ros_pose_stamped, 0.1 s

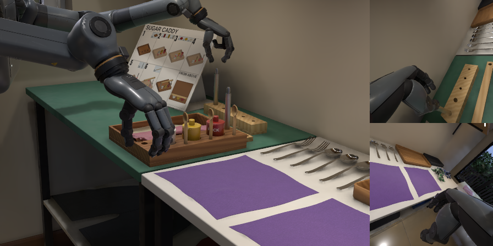R 412 -489 956, 0 -1 -100, 76 -65 1, 55, tips 16 11 124, 27 82 125, 6 83 125, -16 83 121. L 743 195 1001, 4 0 -100, -98 20 -4, 24, tips 17 -27 124, 25 -67 125, 6 -67 125, -13 -40 67. Base. Camera 294 -1378 1264, 20 94 -29, 98 -21 2
right_pose: {position: {x: 0.4121, y: -0.4890, z: 0.9565}, orientation: {x: 0.908, y: 0.418, z: 0.000, w: 0.003}}
right_gripper: {position: 0.0552}
right_thumb: {thumb_x: 0.0164, thumb_y: 0.0108, thumb_z: 0.1236}
right_index: {index_x: 0.0268, index_y: 0.0825, index_z: 0.1246}
right_middle: {middle_x: 0.0056, middle_y: 0.0826, middle_z: 0.1247}
right_ring: {ring_x: -0.0158, ring_y: 0.0826, ring_z: 0.1214}
left_pose: {position: {x: 0.7434, y: 0.1949, z: 1.0011}, orientation: {x: -0.634, y: 0.773, z: -0.013, w: 0.017}}
left_gripper: {position: 0.0242}
left_thumb: {thumb_x: 0.0169, thumb_y: -0.0266, thumb_z: 0.1238}
left_index: {index_x: 0.0254, index_y: -0.0672, index_z: 0.1246}
left_middle: {middle_x: 0.0056, middle_y: -0.0673, middle_z: 0.1248}
left_ring: {ring_x: -0.0131, ring_y: -0.0400, ring_z: 0.0671}
base: {forward: 0.0000, left: 0.0000, turn_left: 0.000}

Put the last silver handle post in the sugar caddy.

right_pose: {position: {x: 0.4124, y: -0.4892, z: 0.9562}, orientation: {x: 0.908, y: 0.418, z: 0.000, w: 0.003}}
right_gripper: {position: 0.0558}
right_thumb: {thumb_x: 0.0163, thumb_y: 0.0109, thumb_z: 0.1236}
right_index: {index_x: 0.0264, index_y: 0.0827, index_z: 0.1245}
right_middle: {middle_x: 0.0056, middle_y: 0.0828, middle_z: 0.1248}
right_ring: {ring_x: -0.0153, ring_y: 0.0828, ring_z: 0.1214}
left_pose: {position: {x: 0.7471, y: 0.2169, z: 0.9910}, orientation: {x: -0.637, y: 0.771, z: -0.010, w: 0.020}}
left_gripper: {position: 0.0240}
left_thumb: {thumb_x: 0.0168, thumb_y: -0.0267, thumb_z: 0.1238}
left_index: {index_x: 0.0254, index_y: -0.0671, index_z: 0.1246}
left_middle: {middle_x: 0.0056, middle_y: -0.0676, middle_z: 0.1249}
left_ring: {ring_x: -0.0131, ring_y: -0.0400, ring_z: 0.0670}
